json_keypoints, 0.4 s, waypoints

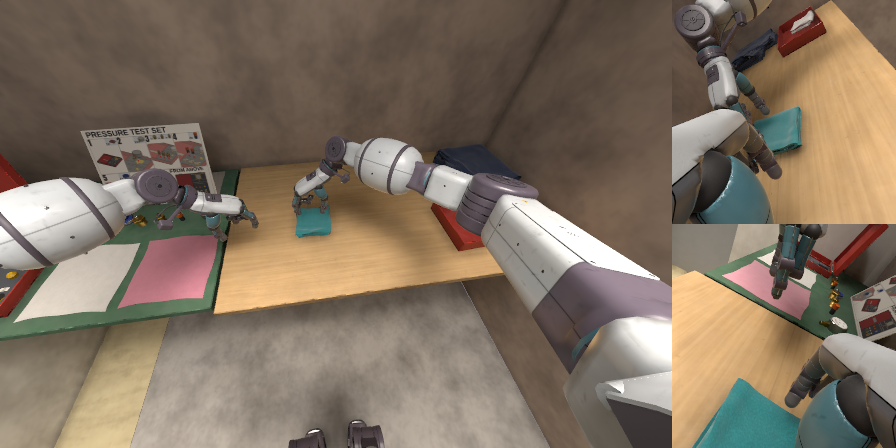R 753 18 69, -9 2 -100, 0 100 2, 44, tips 22 14 153, 21 102 155, 9 54 93. L 642 248 122, 3 -4 -100, -35 94 -5, 54, tips 22 -8 154, 21 -109 155, 9 -54 93. Base. Camera 154 -9 699, 64 -7 -77, -12 -99 0
{"right": {"points": [763.4, 16.0, 188.8, 752.7, -13.8, 68.7, 752.7, 50.3, 69.9], "thumb": [21.7, 13.7, 153.4], "index": [21.0, 102.1, 154.6], "middle": [8.6, 54.4, 93.1]}, "left": {"points": [638.9, 252.5, 242.2, 629.5, 282.0, 120.5, 655.0, 213.1, 124.1], "thumb": [21.5, -7.5, 153.5], "index": [21.4, -108.5, 154.5], "middle": [8.8, -54.3, 93.2]}, "base": [0.0, 0.0, 0.000]}

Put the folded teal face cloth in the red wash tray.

{"right": {"points": [762.7, 14.7, 156.2, 752.1, -15.1, 36.1, 752.1, 49.1, 37.3], "thumb": [21.6, 13.7, 153.4], "index": [20.9, 102.0, 154.6], "middle": [7.8, 54.4, 93.3]}, "left": {"points": [639.0, 252.4, 242.1, 629.5, 282.2, 120.5, 655.1, 212.8, 124.0], "thumb": [21.7, -7.6, 153.6], "index": [21.3, -108.3, 154.5], "middle": [8.8, -55.0, 92.7]}, "base": [0.1, 0.0, 0.000]}
